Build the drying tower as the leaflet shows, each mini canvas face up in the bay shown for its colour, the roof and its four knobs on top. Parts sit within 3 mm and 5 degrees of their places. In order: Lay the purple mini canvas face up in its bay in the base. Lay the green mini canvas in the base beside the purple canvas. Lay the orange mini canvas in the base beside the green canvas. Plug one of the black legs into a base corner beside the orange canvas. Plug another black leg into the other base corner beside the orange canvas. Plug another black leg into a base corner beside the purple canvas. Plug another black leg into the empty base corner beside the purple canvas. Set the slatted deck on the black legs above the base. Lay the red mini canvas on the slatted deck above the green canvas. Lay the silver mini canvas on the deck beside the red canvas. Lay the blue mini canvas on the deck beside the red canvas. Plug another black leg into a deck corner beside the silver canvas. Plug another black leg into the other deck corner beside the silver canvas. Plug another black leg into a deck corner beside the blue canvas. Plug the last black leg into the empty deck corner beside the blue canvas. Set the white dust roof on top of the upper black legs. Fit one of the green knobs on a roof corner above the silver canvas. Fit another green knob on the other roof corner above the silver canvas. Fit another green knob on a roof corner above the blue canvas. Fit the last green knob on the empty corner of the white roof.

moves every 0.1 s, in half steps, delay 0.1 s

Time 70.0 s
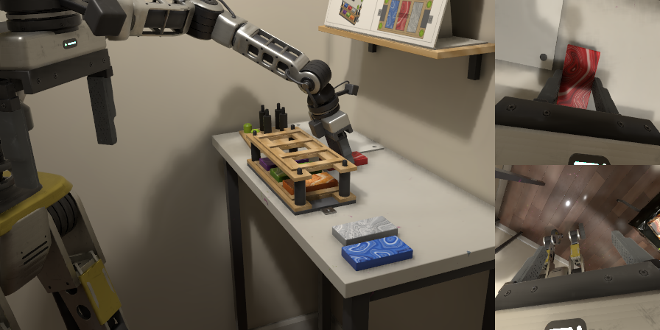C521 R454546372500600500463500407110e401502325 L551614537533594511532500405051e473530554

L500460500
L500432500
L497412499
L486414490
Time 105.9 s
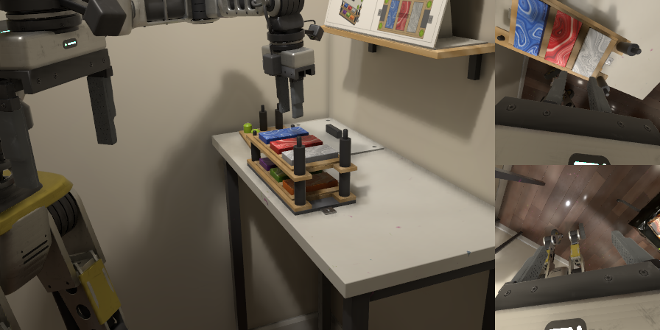C521 R454546372500600500463500407110e401502325 L518574501505600505552502414035e474523554

L488516604508468498500
L488514604507468496500
L488516604509468495500
L488516604509466495500
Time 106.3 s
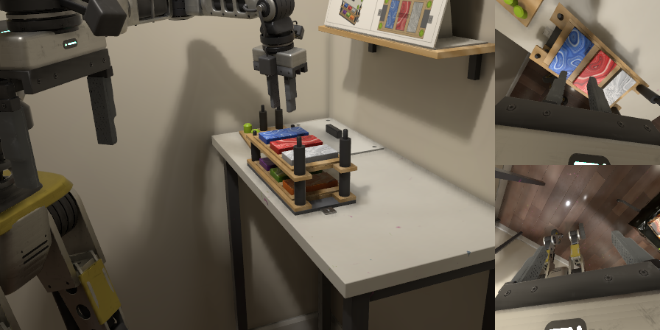C521 R454546371500600500463500407110e400502325 L516577525506599512571504430035e459521564

L488514602509466495500
L488514602509466495500e452494519
L487514605509466495500e455498516
L487514605508466493500
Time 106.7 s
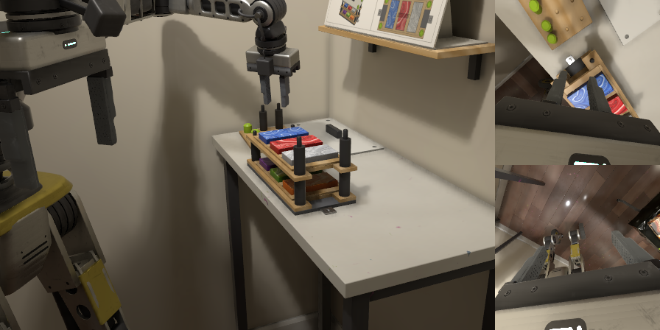C521 R454546371500600500463500407110e401502325 L513581548505598520587505451035e447518569

L487514605509466495500
L487514605509468495500
L488514602509468495500
L486516603507470496500
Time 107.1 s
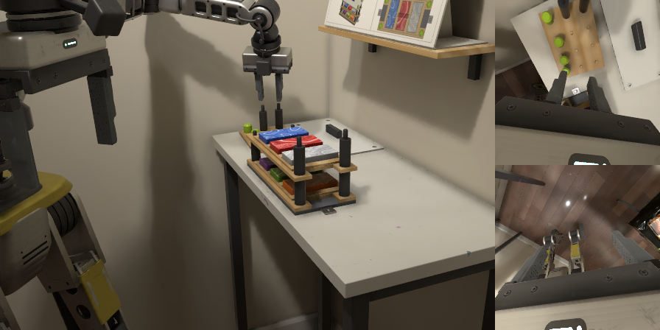C521 R454546371500600500463500407110e401502325 L510584571503596527597504475035e440517571

L488514602507472496500
L487514600507472496500e496504501
L488518596507476496500e500508500
L489522585505480496500
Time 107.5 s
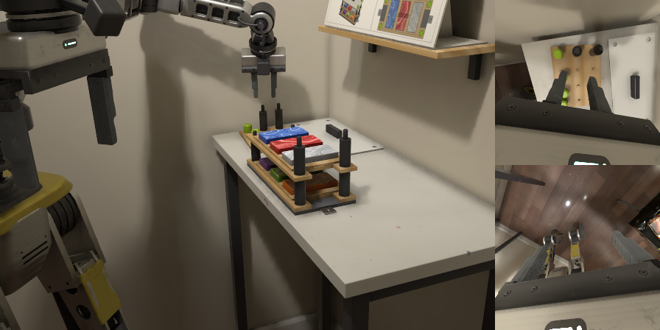C521 R454546372500600500463500407110e401502325 L507587594499595532600501497035e438516571

L493524557503486497500
L498524526
L500516506502498499500
hold
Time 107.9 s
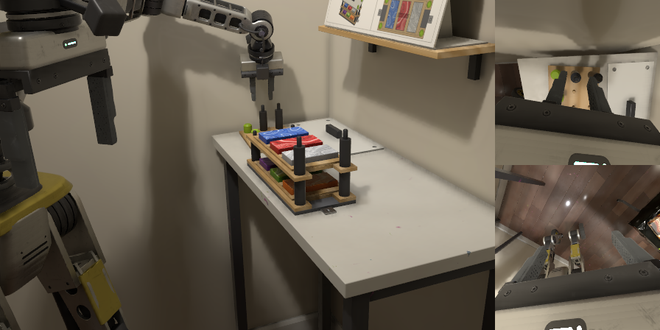C521 R454546372500600500463500407110e401502325 L506592605498594534600500506035e440517571

L500500500
hold
hold
L500508500
L501520497
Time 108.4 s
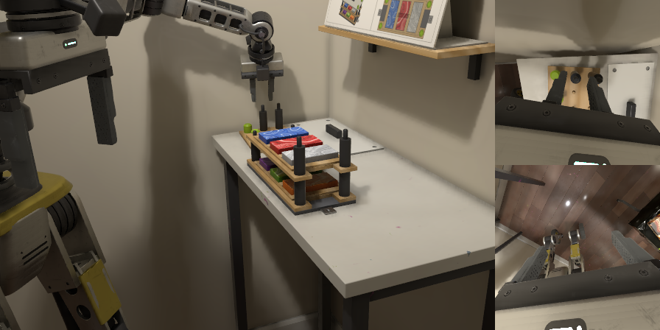C521 R454546372500600500463500407110e401502325 L506593605498594534600500506035e440517571

L501536497
L500546500
L500546500
L500538500
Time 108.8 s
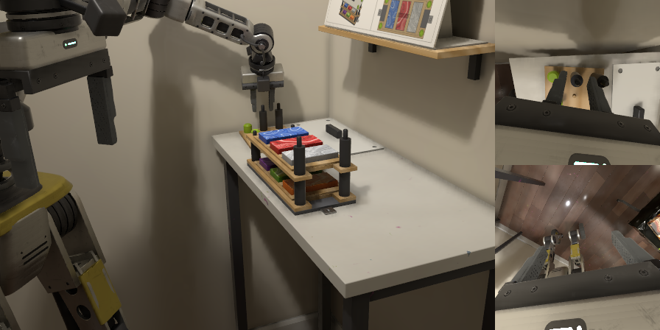C521 R454546372500600500463500407110e401502325 L506601605498594534600500506035e443518570

L500526500
L500514500
L500506500
hold
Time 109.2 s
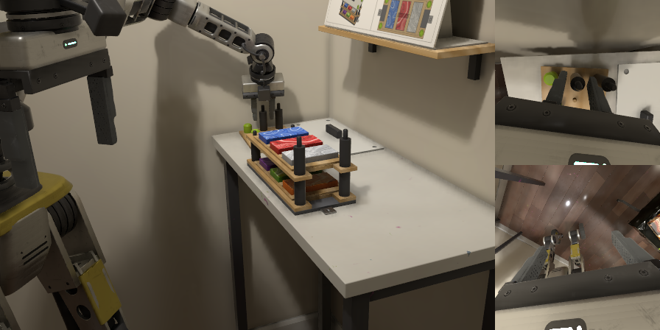C521 R454546372500600500463500407110e401502325 L506606605498594534600500506035e446519570

hold
L500500500501500502477
hold
L500500500500500500500
hold
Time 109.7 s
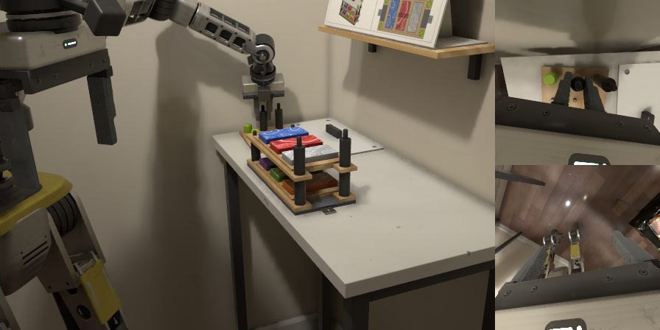C521 R454546371500600500463500407110e401502325 L506606605497594535600500506020e446520569

L500498500
L499484498
L502468493500502500500
L508458472500508500500
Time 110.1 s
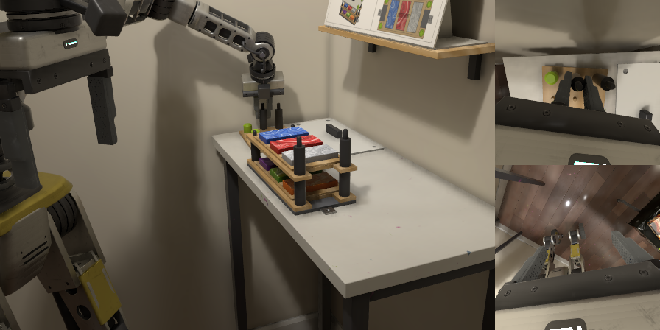C521 R454546372500600500463500407110e401502325 L506604604498594535600500506020e446519570

L517456447500514500500
L524462428500520500500
L526468416500524500500
L526468410498524501500e503506501
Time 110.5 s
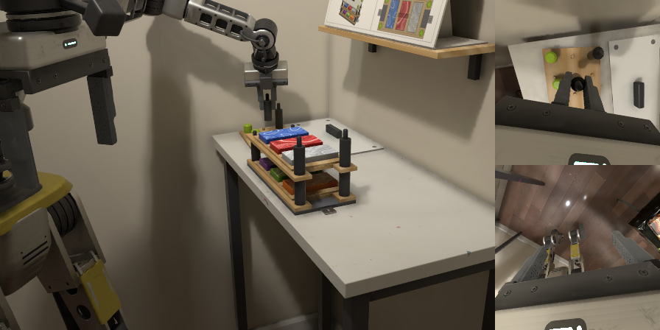C521 R454546371500600500463500407110e401502325 L510595591503594535600500493020e442517571

L528468409498526501500
L528470409500526500500
L526470410500526500500
L528470409500526500500
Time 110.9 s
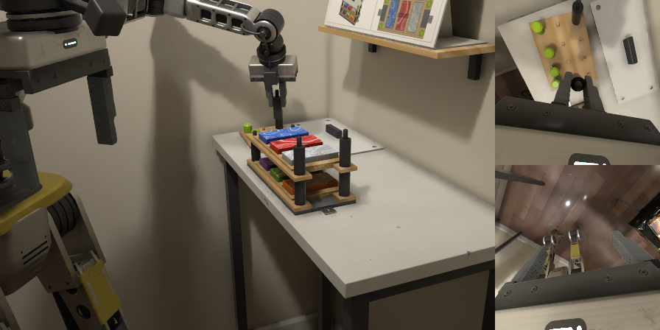C521 R454546372500600500463500407110e401502325 L516588571509594534597500474020e443518570

L527472412500524500500
L523478419501518502500
L521488433498514501500
L514504458498510501500
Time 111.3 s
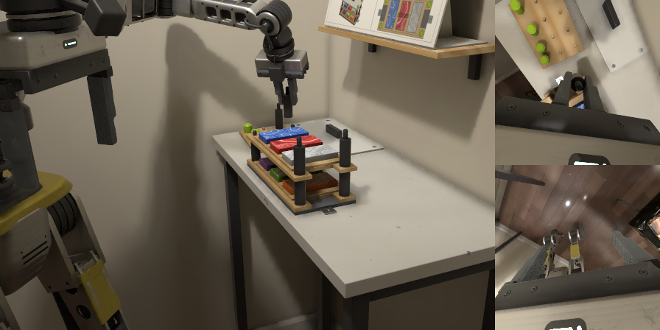C521 R454546371500600500463500407110e401502325 L522582553514594532591500458020e449519568

L504516480
hold
L500504500
hold
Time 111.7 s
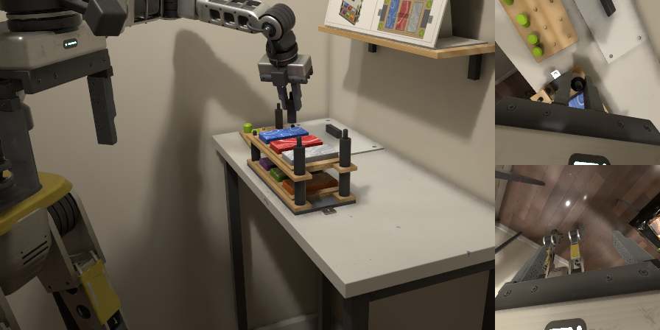C521 R454546372500600500463500407110e401502325 L523584548515594531590500455020e453520567

L500500500
hold
L502504499
L504508501501500497500
L503510501
L500510500
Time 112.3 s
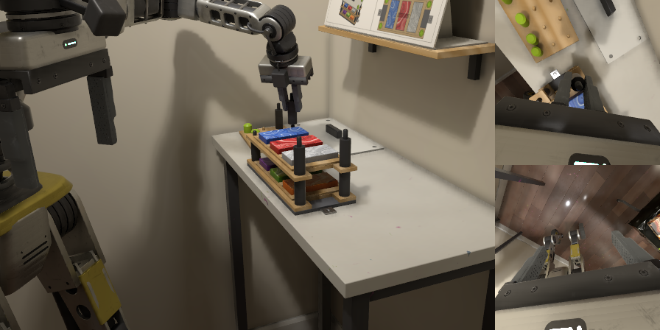C521 R454546371500600500463500407110e401502325 L523585548516594531590500456020e453520567

L500510500
L500512500
L500512500
L500510500
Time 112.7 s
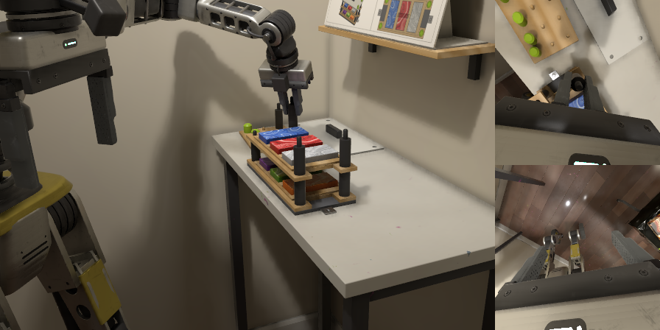C521 R454546372500600500463500407110e401502325 L523587549516594531590500456020e453521567

hold
L500502500
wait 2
L500500500500500500510
hold
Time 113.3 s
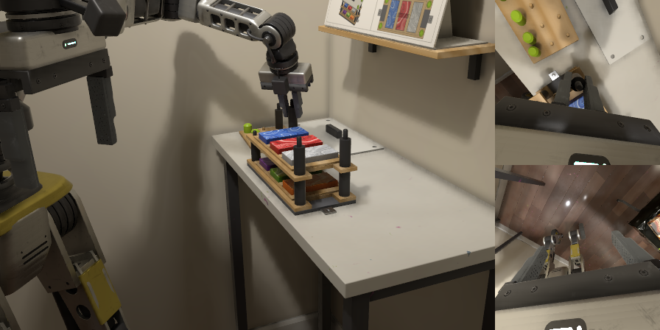C521 R454546371500600500463500407110e401502325 L523589549516594531590500456020e454521567

L502496499
L500492500
L500482500
L500468500
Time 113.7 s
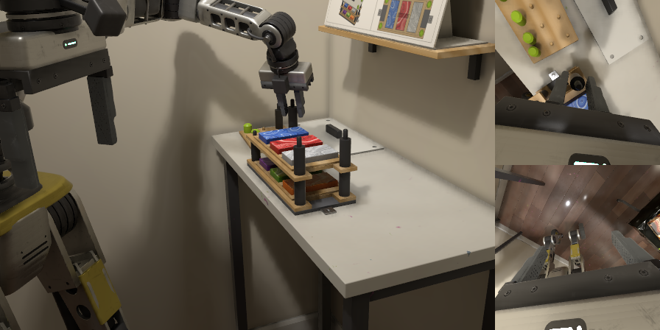C521 R454546371500600500463500407110e401502325 L523588548516594531590500456030e454521567

L500450500
L500440506500498500500
L498456526500494500500
L495482550500488500500
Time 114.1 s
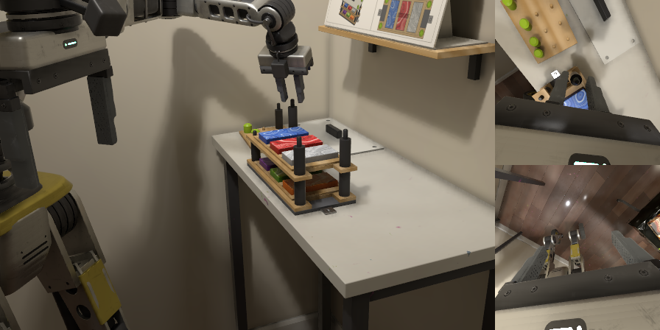C521 R454546371500600500463500407110e401502325 L523578549516594531590499456030e452520567

L492504574500482500500
L490520589500478500505
L490526595500476500500e482500508
L490524595500474500500e487504506
